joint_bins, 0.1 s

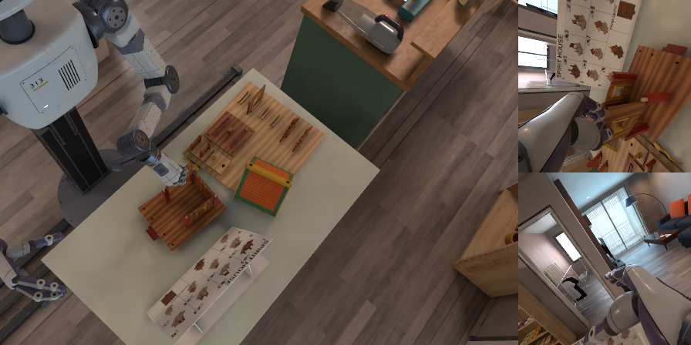R joints -2 67 26 135 -125 47 -79, 507 -299 618, 60 74 -30, 80 -58 14, 96, tips 15 -12 123, 21 106 124, 4 106 125, -13 107 122, -28 104 102. L joints 16 16 -52 119 -18 -106 14, 427 116 220, 3 57 -82, -94 29 17, 0, tips 17 -40 124, 21 -57 124, 5 -54 121, -10 -40 66, -22 -39 60. Torso joints 904. Base. Camera 838 -230 1581, -15 36 -92, 76 64 13

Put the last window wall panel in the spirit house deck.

128 128 128 128 128 128 128 255 128 128 128 128 128 128 128 128 128 128 128 128 128 128 128 127 128 127 126 127 129 129 0 128 128 128 128 128 128 128 128 128 128 128 128 128 128 128 128 128 128 128
